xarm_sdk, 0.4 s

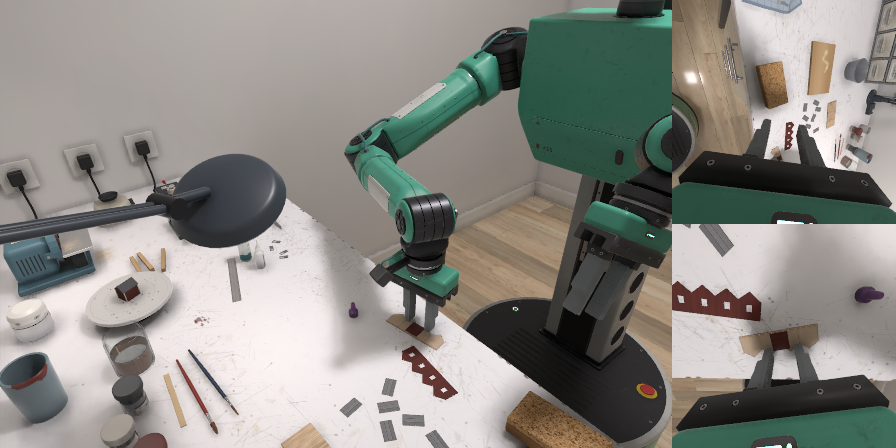R 584 10 14, 0 -2 -100, 21 -98 1, 31. L 530 244 179, 50 0 -86, 84 -21 49, 38. Camera 998 427 560, -45 -74 -51, -83 55 -7
right.set_servo_cartesian([583.7, 9.9, 14.4, 179.2, 0.3, 12.0])
right.set_gripper_position(238)
left.set_servo_cartesian([530.5, 244.2, 178.9, 150.3, -6.0, 79.2])
left.set_gripper_position(292)

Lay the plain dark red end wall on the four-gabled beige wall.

right.set_servo_cartesian([581.0, 7.6, 70.1, 179.8, -1.3, 12.1])
left.set_servo_cartesian([530.6, 244.2, 178.8, 150.3, -6.0, 79.2])
